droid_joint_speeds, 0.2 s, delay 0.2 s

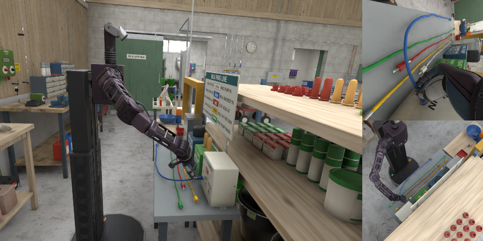R joints 49 61 -83 67 -53 35 46, 491 -366 912, 55 -18 -81, -6 97 -25, 5, tips 15 31 104, 22 48 107, 6 48 104, -9 34 54, -18 33 48. Torso joints 836. Base. Camera 288 -1302 1431, 13 96 -24, 99 -12 6

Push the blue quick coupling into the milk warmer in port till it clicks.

[-0.08, 0.17, -0.02, 0.28, -0.01, -0.14, 0.05, 1.00, 0.001, 0.013, -0.006, -0.001, -0.006, -0.004, 0.001, -0.006, -0.003, 0.000, 0.000, 0.000, 0.003, 0.003, -0.006, 0.000, 0.001, 0.000, 0.01]
